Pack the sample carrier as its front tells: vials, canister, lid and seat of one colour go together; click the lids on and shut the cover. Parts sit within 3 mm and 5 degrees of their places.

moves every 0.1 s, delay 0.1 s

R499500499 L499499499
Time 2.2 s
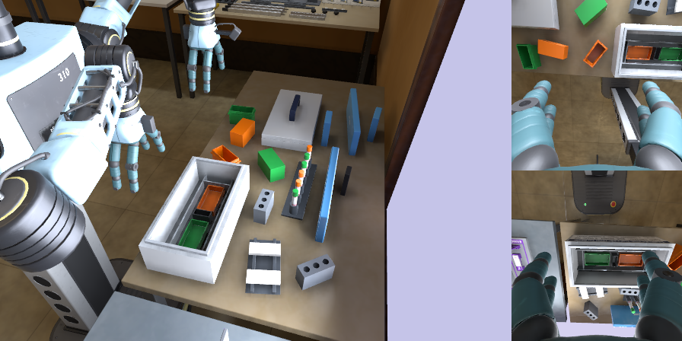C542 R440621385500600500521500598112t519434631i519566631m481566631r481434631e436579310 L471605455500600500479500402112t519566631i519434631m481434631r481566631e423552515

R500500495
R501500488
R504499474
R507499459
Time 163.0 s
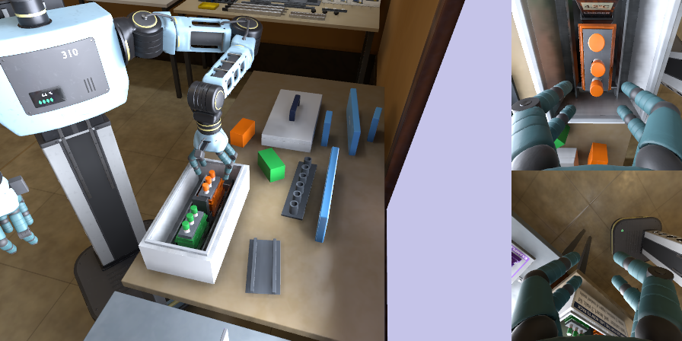C542 R385638353500600500444500583041t519471631i519529631m481529631r481471631e310589341 L473658423500600500403500525062t518539631i519461631m481462631r481538631e494596496

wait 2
L499498501
L499493501
L500485501
L502475503500498500500
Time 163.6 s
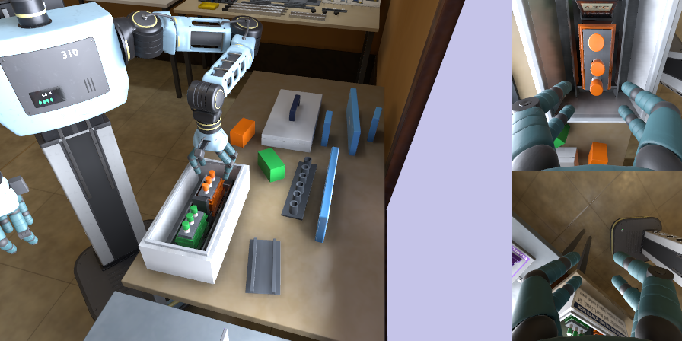C542 R385638353500600500444500583041t519471631i519529631m481529631r481471631e310589341 L473657423500600500403500525062t518539631i519461631m481461631r481539631e494596497

L507469506500496500500
L518470514500490500500
L530475522500485500500
L540484529500480500500
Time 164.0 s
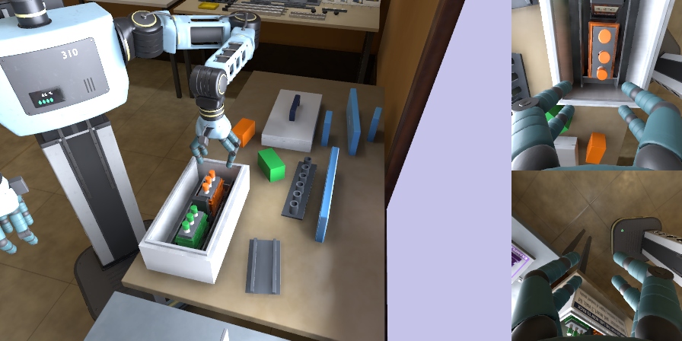C542 R385638353500600500444500583041t519471631i519529631m481529631r481471631e310589341 L477649425500600500402500518062t518539631i519461631m481461631r481539631e493593499

L545492533500478500500
L547497534500478499500
L547500534500478499500
L547501535500478499500
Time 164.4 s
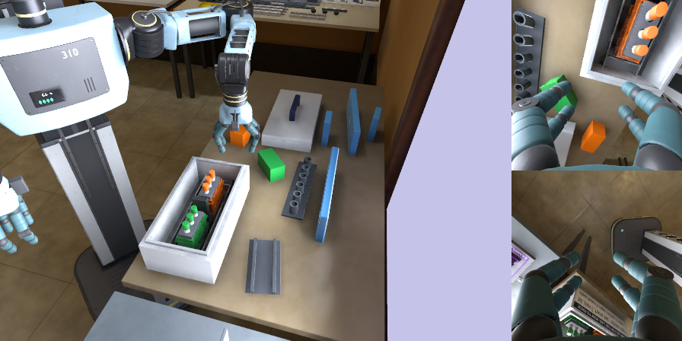C542 R385638353500600500444500583041t519471631i519529631m481529631r481471631e310589341 L491646435500600500400500495062t518539631i519461631m481461631r481539631e488588511

L547503534500477500500
L546508534500478499500
L543513532500479499500
L533517525501485499500
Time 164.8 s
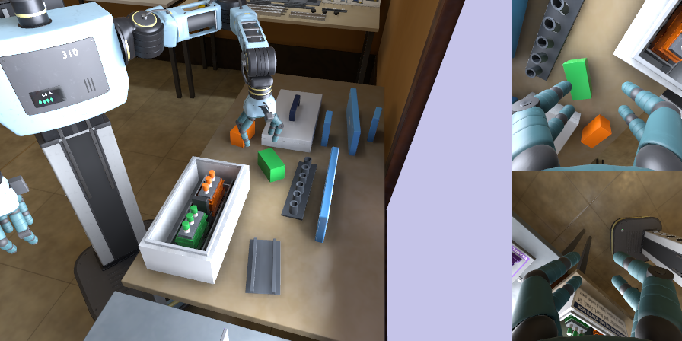C542 R385638353500600500444500583041t519471631i519529631m481529631r481471631e310589341 L506647446500600499404500471063t518539631i519461631m481461631r481539631e483584518

L521518517501490499500
L511513509
hold
hold
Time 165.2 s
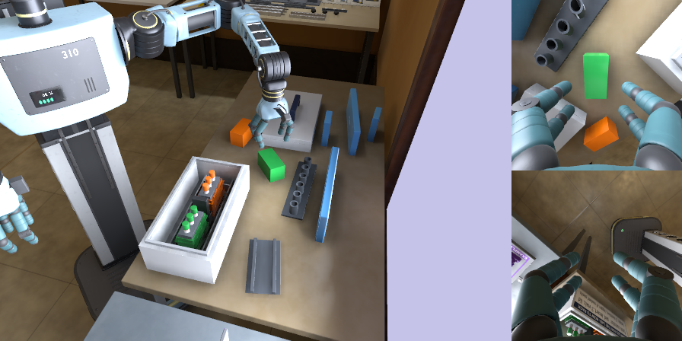C542 R385638353500600500444500583041t519471631i519529631m481529631r481471631e310589341 L514653451500600500408500460063t518539631i519461631m481461631r481539631e482584520

L499500500
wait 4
L498499500
hold
hold
hold
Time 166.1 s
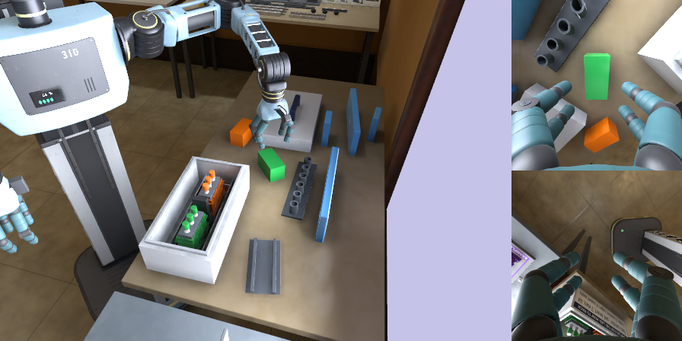C542 R385638353500600500444500583041t519471631i519529631m481529631r481471631e310589341 L514653451501600500408501460063t518539631i519461631m481461631r481539631e482584520

L499505500
L499513500
L499527500499500501500
L499538500
L499544501
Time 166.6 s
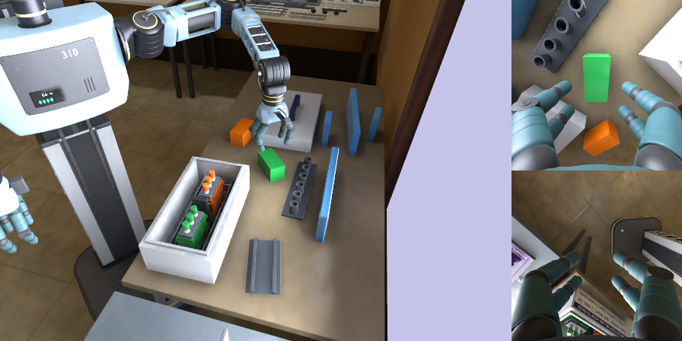C542 R385638353500600500444500583041t519471631i519529631m481529631r481471631e310589341 L514657451500600500408500460063t518539631i519461631m481461631r481539631e482584519

L499542501
L499535501
L498525500
L498515501
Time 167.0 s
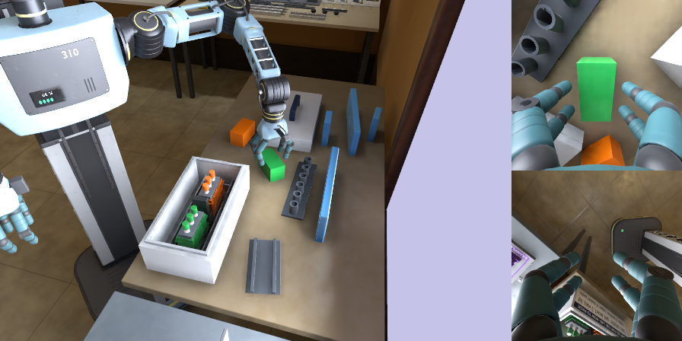C542 R385638353500600500444500583041t519471631i519529631m481529631r481471631e310589341 L514670451499600500408499460063t518539631i519461631m481461631r481539631e485587516

hold
hold
hold
hold
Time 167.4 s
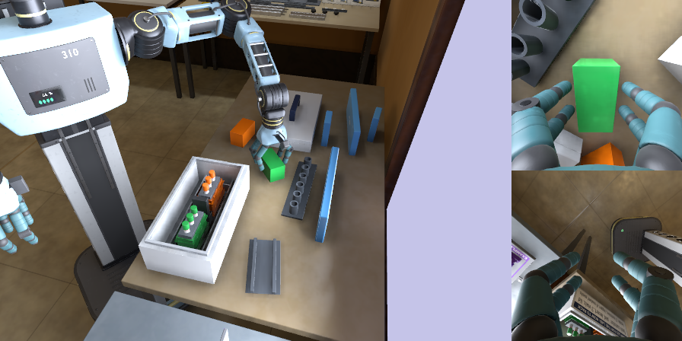C542 R385638353500600500444500583041t519471631i519529631m481529631r481471631e310589341 L514674451500600499408499460063t518539631i519461631m481461631r481539631e485588516

L499499500t500494500i500506500m500506500r500494500
L499499500501501500500t500488500i500512500m500512500r500488500
Lt500488500i500512500m500512500r500488500
Lt500497500i500505500m500505500r500495500
Lt500486497i500523494m500523494r500478494
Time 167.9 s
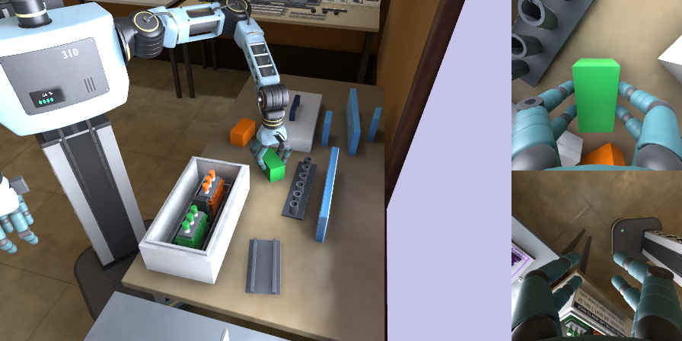C542 R385638353500600500444500583041t519471631i519529631m481529631r481471631e310589341 L514674451500600500408500460046t518531631i519468631m481468631r481531631e485588515

Lt500473490i500542482m500542482r500459482
Lt500464484i500551471m500551470r500449470
hold
L499499500t501466485r500451471
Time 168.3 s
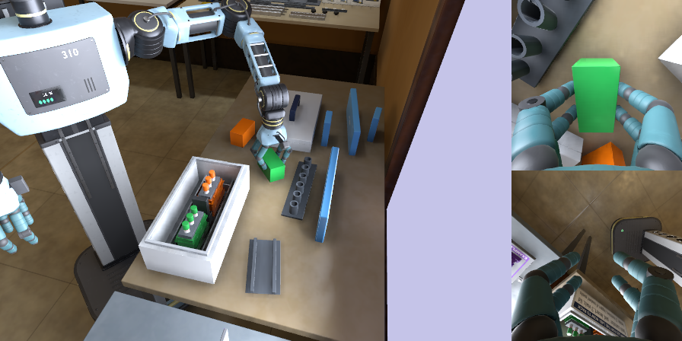C542 R385638353500600500444500583041t519471631i519529631m481529631r481471631e310589341 L514674451500600500408500461042t518528630i519470631m481470631r481529631e485588515

L499498500t501467486r500452472
L499491500
L499482500
L498466498500502500500
L495452495500504500500
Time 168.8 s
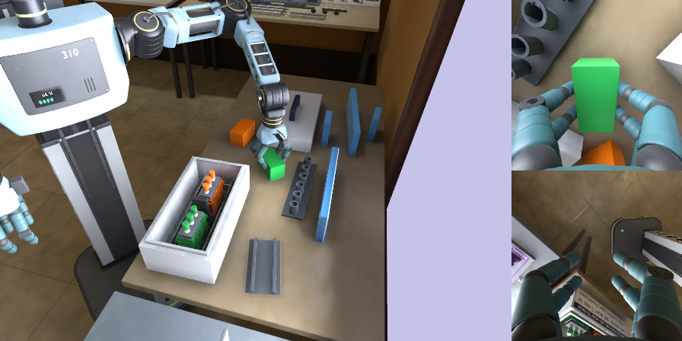C542 R385638353500600500444500583041t519471631i519529631m481529631r481471631e310589341 L514672451500600500408500461042t519528630i519470631m481470631r481529631e485587516

L490443488500508500500
L484441481500511500500
L478444472500513500500
L472450464500514500500
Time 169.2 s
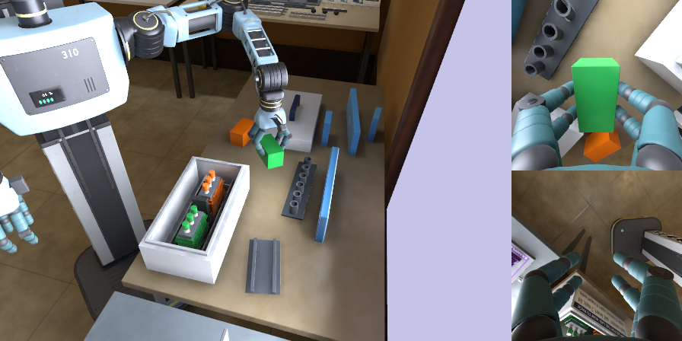C542 R385638353500600500444500583041t519471631i519529631m481529631r481471631e310589341 L511656448500600500406500467042t519528630i519470631m481470631r481529631e484585518

L466460457500514500500
L463468452500514500500e522511463
L460477448500514500500e524510455
L459484446500514500500e522512449
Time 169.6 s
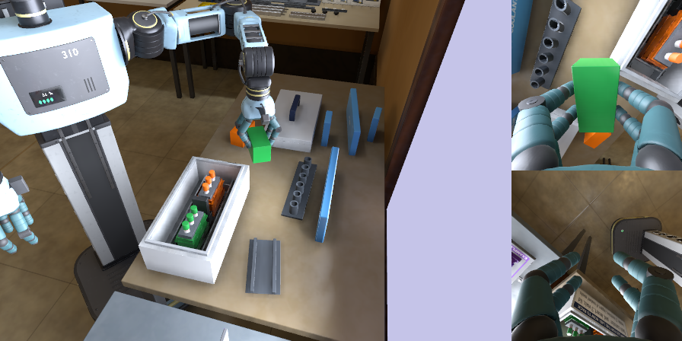C542 R385638353500600500444500583041t519471631i519529631m481529631r481471631e310589341 L502642435500600500402500482042t519528630i519470631m481470631r481529631e488587511

L458491446500515500500e520511444
L457495445500515500500e516514438
L457497445500514500500e512512435
L456499445500514500500
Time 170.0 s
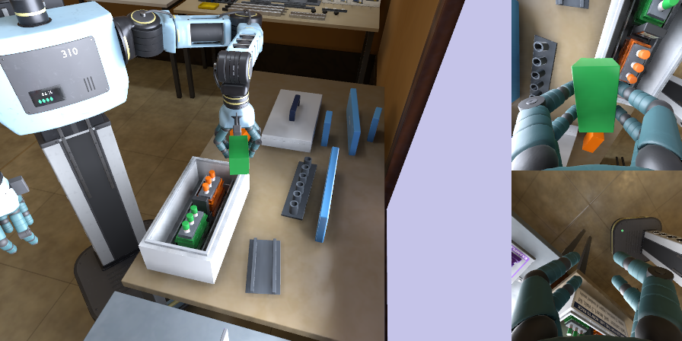C542 R385638353500600500444500583041t519471631i519529631m481529631r481471631e310589341 L489638418500600501400500498042t519528630i519470631m481470631r481529631e495591493

L457501445499514500500
L457501445499514500500
L457503446499513501500
L459505449499511500500
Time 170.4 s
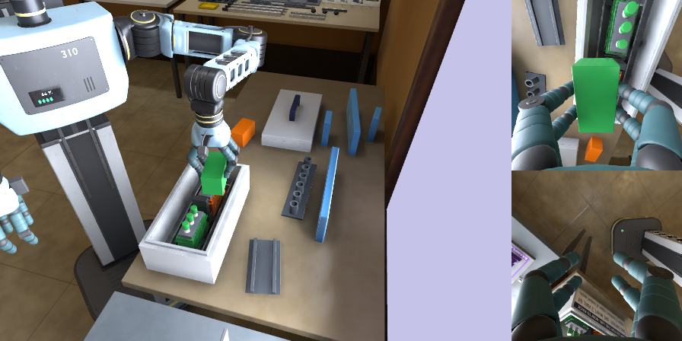C542 R385638353500600500444500583041t519471631i519529631m481529631r481471631e310589341 L476639400500600501401500513042t519528630i519470631m481470631r481529631e496595472

L467507459499508500500
L476509471
L487507484
hold
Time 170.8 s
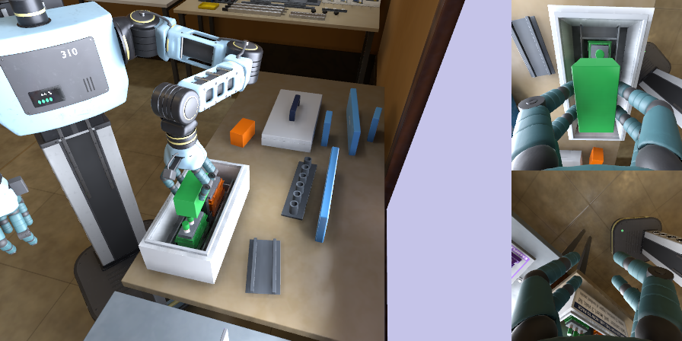C542 R385638352500600500444500583041t519471631i519529631m481529631r481471631e310589342 L464641385500600501403500523042t519528630i519470631m481470631r481529631e493597455

hold
hold
L499500501
hold
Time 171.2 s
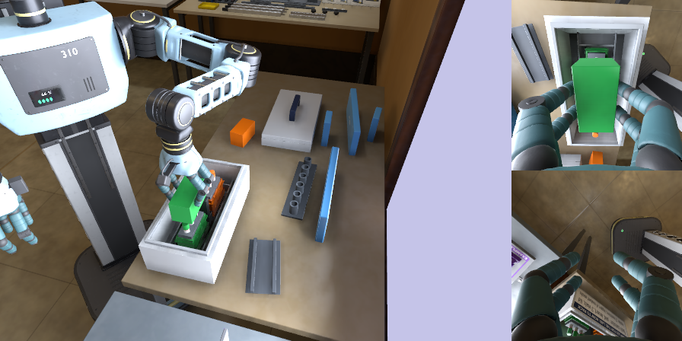C542 R385638353500600500444500583041t519471631i519529631m481529631r481471631e310589342 L463642383500600500403500524042t519528630i519470631m481470631r481529631e492597453

L499501501
L499505499
L499512496
L498523494499501500500
L498531494
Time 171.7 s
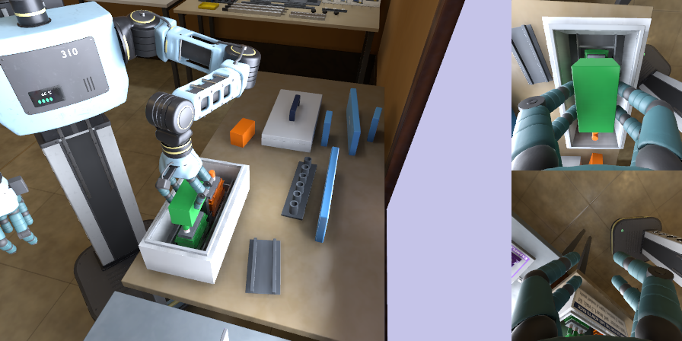C542 R385638353500600500444500583041t519471631i519529631m481529631r481471631e310589342 L463644382500600500403500524042t519528630i519470631m481470631r481529631e492598453

L498531496
L499526499
L499521500
L499516501
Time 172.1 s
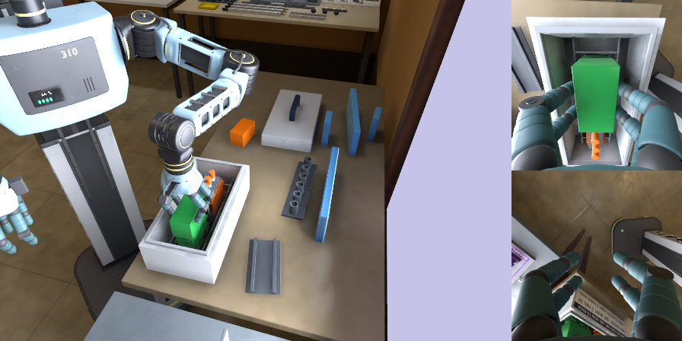C542 R385638352500600500444500583041t519471631i519529631m481529631r481471631e310589342 L462654381500600500403500524042t519528630i519470631m481470631r481529631e491602452

L500510501
hold
hold
Lt499468487i501549471m501549471r501452473
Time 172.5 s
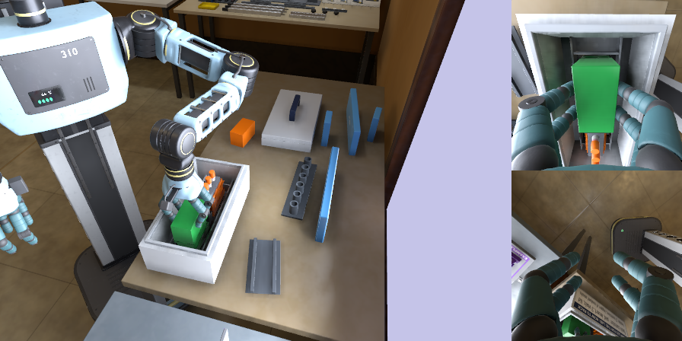C542 R385638353500600500444500583041t519471631i519529631m481529631r481471631e310589342 L462657381500600500403500524042t519528630i519470631m481470631r481529631e490603452

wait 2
L499505501
L499509501
L500512501
L500515501
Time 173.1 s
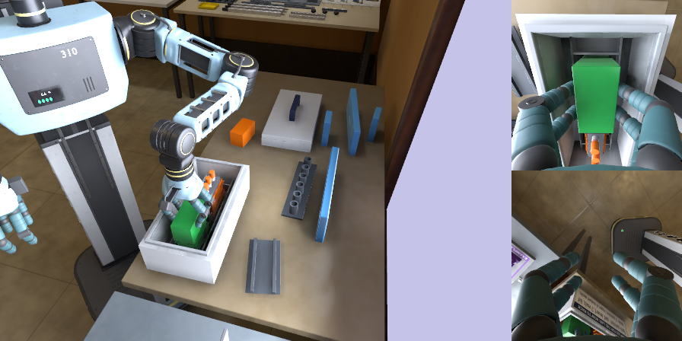C542 R385638353500600500444500583041t519471631i519529631m481529631r481471631e310589342 L462657381501600499403501524042t518528630i519470631m481470631r481529631e490603452

L500515501t501467486i500549472r500452472
hold
hold
hold
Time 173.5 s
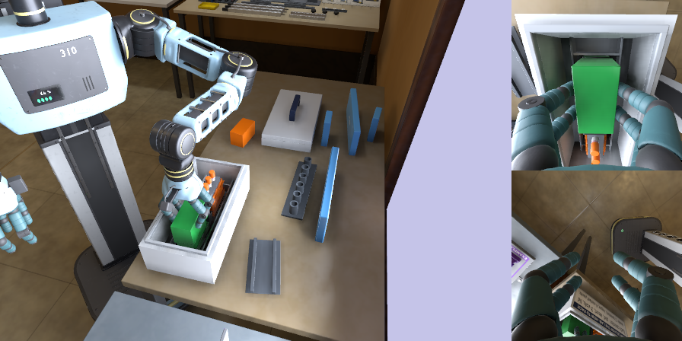C542 R385638353500600500444500583041t519471631i519529631m481529631r481471631e310589341 L462658381501600499403501524042t518528630i519470631m481470631r481528630e490604452

L500507501t500467486i500550471m500550471r500452472
L500500501
L500495501
L500490502
L499488502
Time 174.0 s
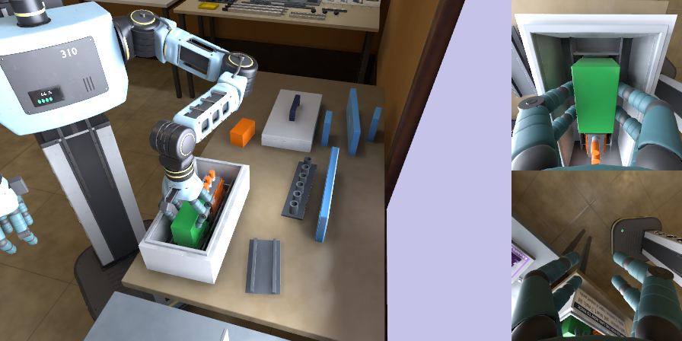C542 R385638352500600500444500583041t519471631i519529631m481529631r481471631e310589341 L462657381500600500403501525042t518528630i519470631m481470631r481528630e490603452

L499488502
hold
hold
hold
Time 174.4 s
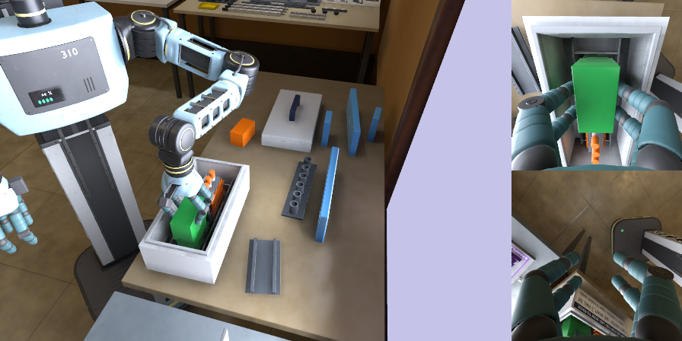C542 R385638353500600500444500583041t519471631i519529631m481529631r481471631e310589342 L462654381500600499403501525042t518528630i519470631m481470631r481528630e491602452

hold
L499502501500500499500
L499506501
L499508501
L500507501
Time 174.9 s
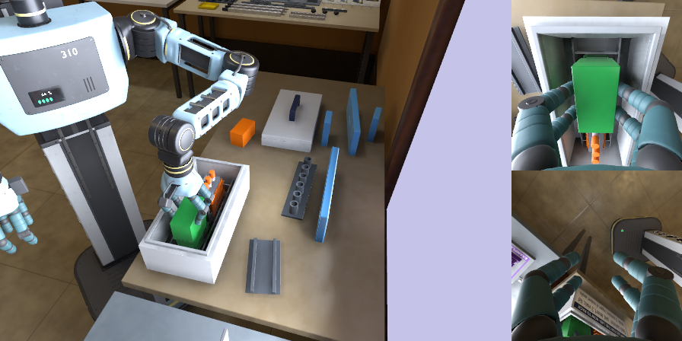C542 R385638353500600500444500583041t519471631i519529631m481529631r481471631e310589342 L462655381501600500403501525042t518528630i519470631m481470631r481528630e490602452

hold
hold
hold
hold
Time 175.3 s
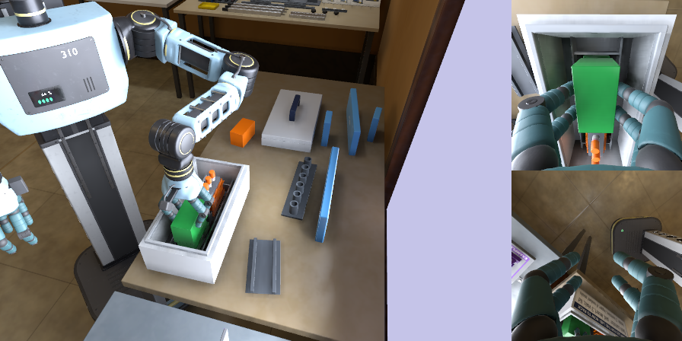C542 R385638353500600500444500583041t519471631i519529631m481529631r481471631e310589342 L462657381501600500403501525042t518528630i519470631m481470631r481528630e490603452

hold
hold
L500499502
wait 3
L500500502t500474490i500541481m500541481r500461481
Lt500491498i500515497m500515497r500485497
Lt500501500i500499500m500499500r500501500
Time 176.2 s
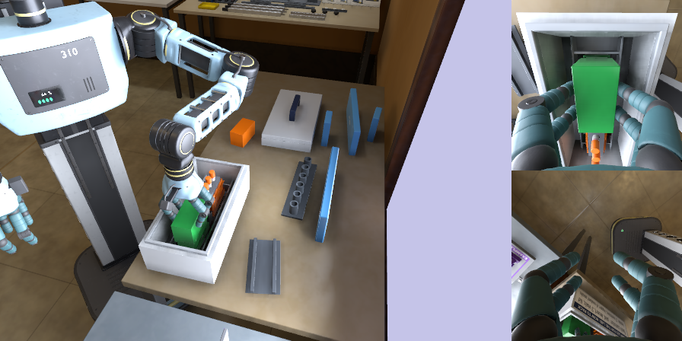C542 R385638353500600500444500583041t519471631i519529631m481529631r481471631e310589342 L462657381501600500403501525042t518528630i519470631m481470631r481529630e490603452

Lt500503500i500497500m500497500r500503500
Lt500505500i500495500m500495500r500505500
Lt500510501i500491500m500492500r500510500
hold
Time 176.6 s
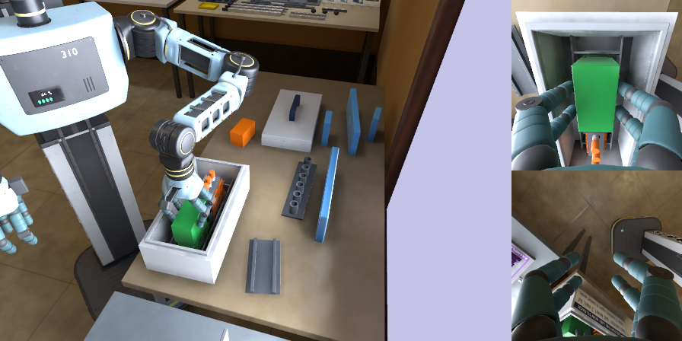C542 R385638353500600500444500583041t519471631i519529631m481529631r481471631e310589342 L462657381501600500403501525051t518533630i519466631m481466631r481533631e490603452

Lt500505501i500496500m500495500r500506500
Lm500498500r500502500
hold
hold
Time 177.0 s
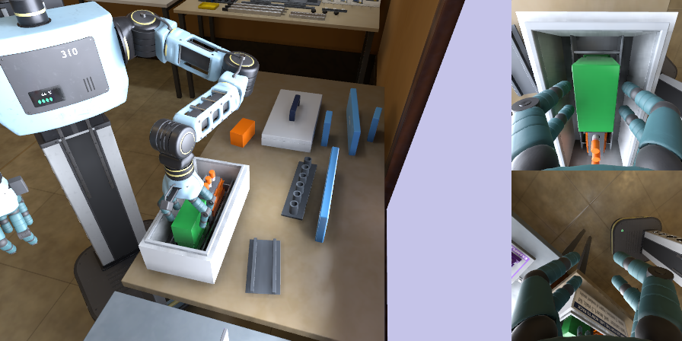C542 R385638353500600500444500583041t519471631i519529631m481529631r481471631e310589342 L462657381501600500403501525063t518539631i519460631m481460631r481539631e490603452

hold
L499498501
L499491501
L500483501
L503472506
L507465514
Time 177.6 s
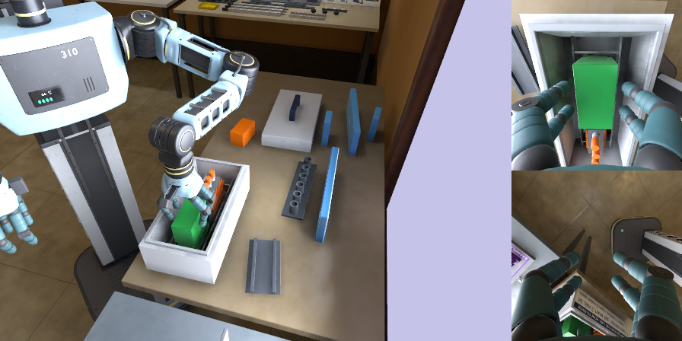C542 R385638353500600500444500583041t519471631i519529631m481529631r481471631e310589342 L462655381501600499403501525063t518539631i519460631m481460631r481539631e491602452

L515468530500501500500
L524476547500502500500
L531487559500503500500
L535494566501504500500
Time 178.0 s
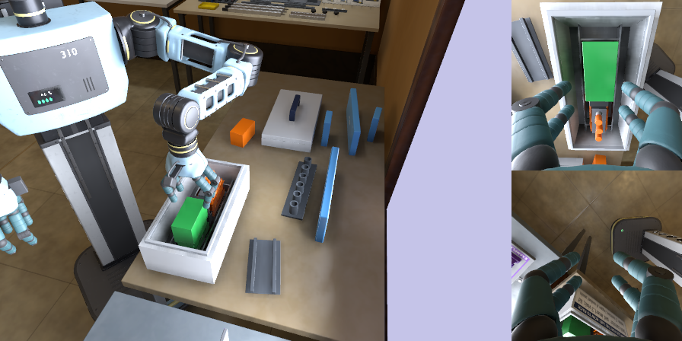C542 R385638352500600500444500583041t519471631i519529631m481529631r481471631e310589342 L466645388501600499403501525063t518539631i519460631m481460631r481539631e494598460

L535498568501504500500
L535499568501504500500
L534500568501504500500
L535500569501504500500
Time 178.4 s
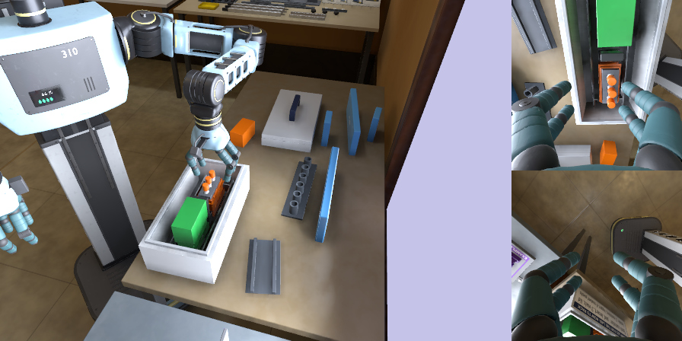C542 R385638353500600500444500583041t519471631i519529631m481529631r481471631e310589342 L477644409501600498404502529063t518539631i519460631m481460631r481539631e496595483

L534500569502504500500
L533500570501504501500
L530500571501504501500
L527499572501504500500
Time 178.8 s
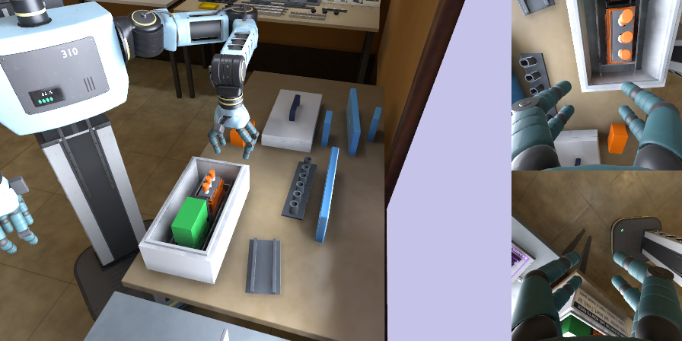C542 R385638353500600500444500583041t519471631i519529631m481529631r481471631e310589342 L489644430501600499406501534063t518539631i519460631m481460631r481539631e490588507

L522499573501504500500e453476555
L518499573501503500500
L511499574501503500500
L503500575501503500500
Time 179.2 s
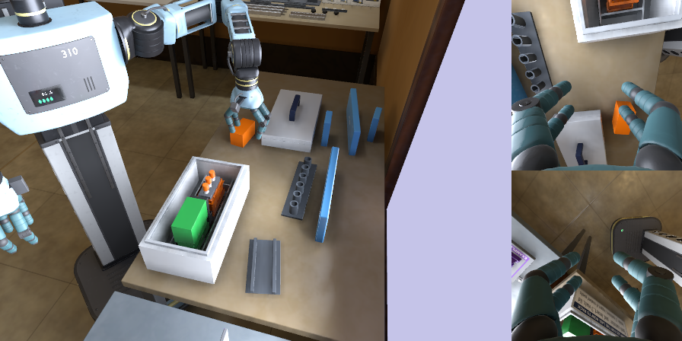C542 R385638353500600500444500583041t519471631i519529631m481529631r481471631e310589342 L497644453500600499407501538063t518539631i519460631m481460631r481539631e475580527

L493500574501504500500e433481536
L485502573501504500500e429484530
L479509570501504500500e429486523
L478517564e437489515
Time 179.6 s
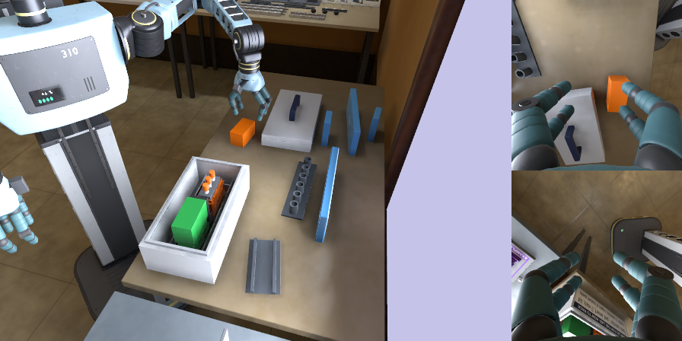C542 R385638353500600500444500583041t519471631i519529631m481529631r481471631e310589341 L497644477500600499409501542063t518539631i519460631m481460631r481539631e454573539

L482524547e457493508
L488525529e477497504
L494519514
hold
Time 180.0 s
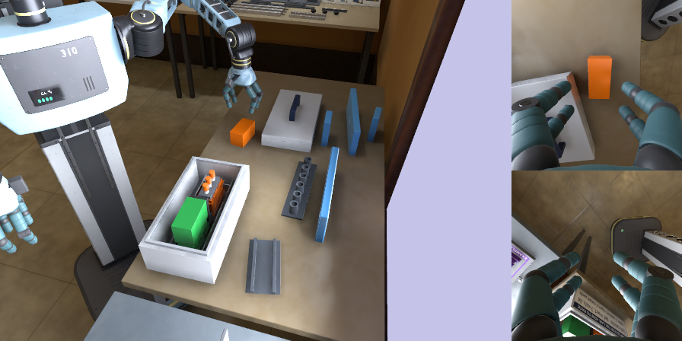C542 R385638353500600500444500583041t519471631i519529631m481529631r481471631e310589341 L491651494500600499410501544063t518539631i519460631m481460631r481539631e438571543

hold
L499501501
hold
hold
hold
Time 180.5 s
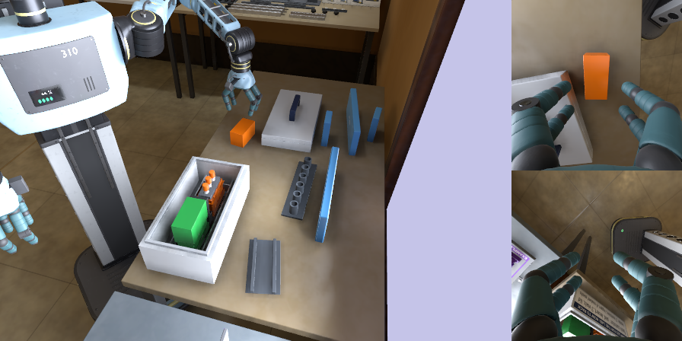C542 R385638353500600500444500583041t519471631i519529631m481529631r481471631e310589341 L491653495500600500410500544063t518539631i519460631m481460631r481539631e437571543

hold
hold
L499499500
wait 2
L499505500500501500500
L499513499
L499527499
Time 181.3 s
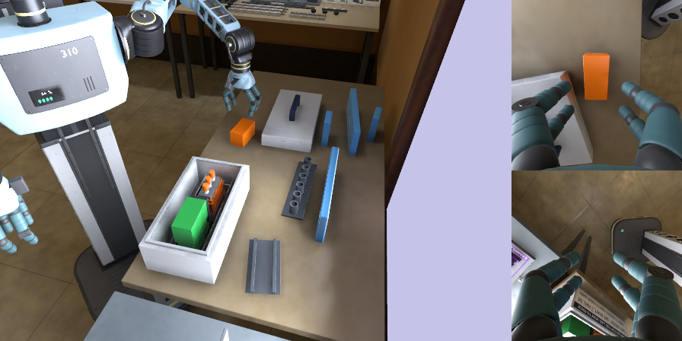C542 R385638353500600500444500583041t519471631i519529631m481529631r481471631e310589341 L491654495500600500410500544063t518539631i519460631m481460631r481539631e438571543

L499538499
L499543500e521510498
L499542500
L499534500
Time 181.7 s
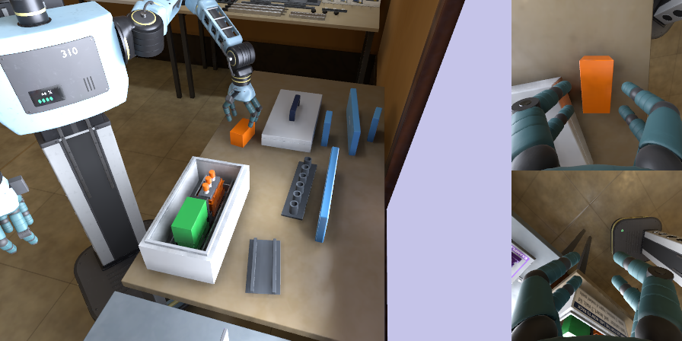C542 R385638353500600500444500583041t519471631i519529631m481529631r481471631e310589341 L491666495500600500410500544063t518539631i519460631m481460631r481539631e443572542

L499525501
L498515501
hold
hold
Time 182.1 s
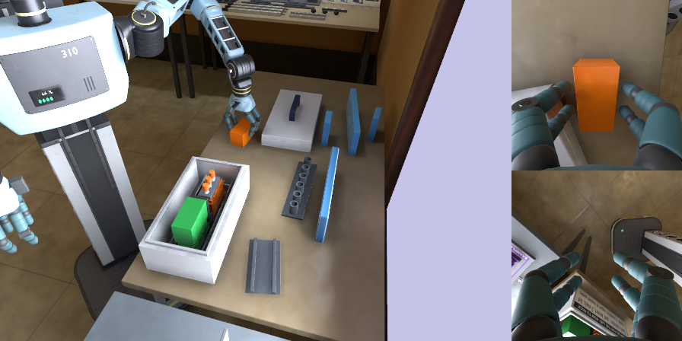C542 R385638353500600500444500583041t519471631i519529631m481529631r481471631e310589341 L491674495500600500410500545063t518539631i519460631m481460631r481539631e449575541

hold
hold
Lt501488500i500512500m500512500r500488500
L500499501
Lt500488500i500512500m500512500r500488500
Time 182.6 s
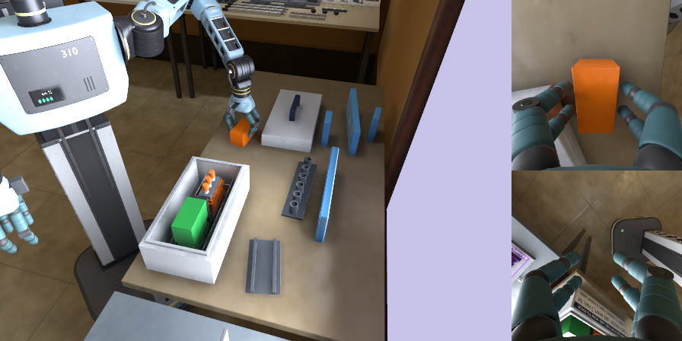C542 R385638353500600500444500583041t519471631i519529631m481529631r481471631e310589341 L490674495500600500410500544053t519534631i519464631m481464631r481535631e449575541

Lt500497499i500506499m500506499r500494499
Lt500484495i500526492m500526492r500475492
Lt500471488i500544479m500544479r500457480
Lt500465484i500551470m500551470r500450471
